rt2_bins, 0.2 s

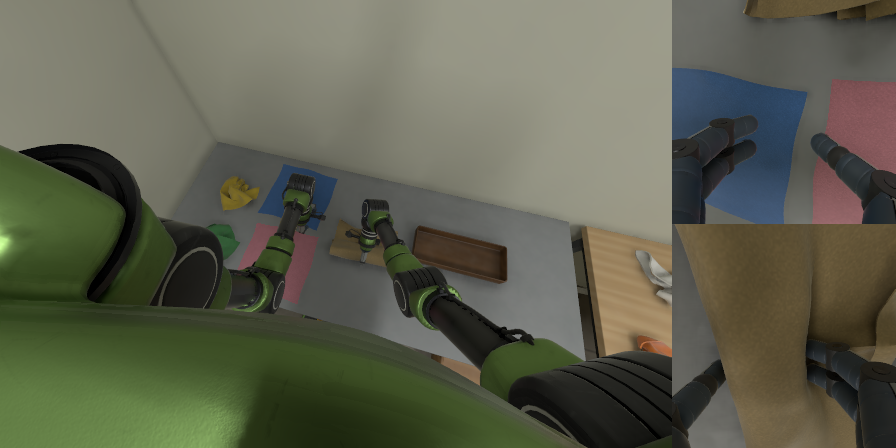R 430 5 820, 0 0 -100, 100 7 0, 62, tips 0 -54 145, 12 24 147, -12 25 147. L 461 254 887, 27 0 -96, -96 0 -27, 45, tips 0 32 146, 12 -30 147, -12 -31 147. Base. Head 18 66. Camera 91 19 1784, 39 13 -91, 30 -95 0

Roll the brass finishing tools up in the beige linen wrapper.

0 128 128 128 128 128 128 160 128 128 128 128 126 128 128 127 128 128 128 128 128 128 128 165 128 128 128 128 128 128 128 128 128 128 128 128 128 128
